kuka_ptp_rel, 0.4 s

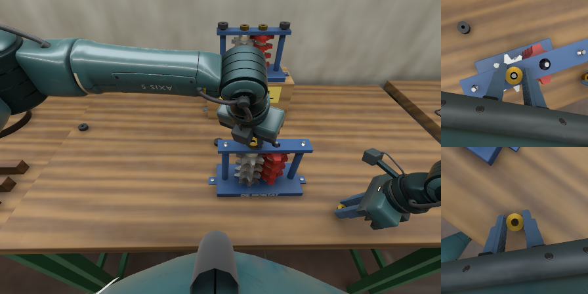R joints 93 90 -119 130 -105 46 -5, 347 -297 23, 29 31 -91, 72 -69 -1, 25. L joints 97 10 -94 102 -107 74 65, 447 -82 155, 37 -22 -90, -50 -86 0, 25. Torso joints 371. Base. Camera 110 -2 480, 70 -1 -72, -2 -100 0

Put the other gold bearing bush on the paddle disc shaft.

R: GRIP(0.0)
L: GRIP(34.7)
